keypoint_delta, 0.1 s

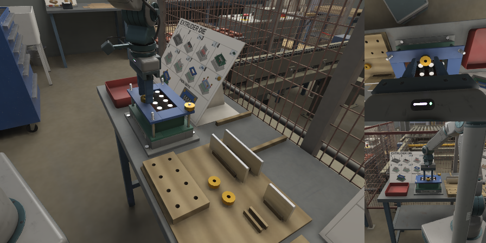R -97 304 566, -1 100 0, -48 0 88, 46. Base. Camera 427, 2 57 82, 100 -3 0

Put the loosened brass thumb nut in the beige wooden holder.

R499508499 B500500500
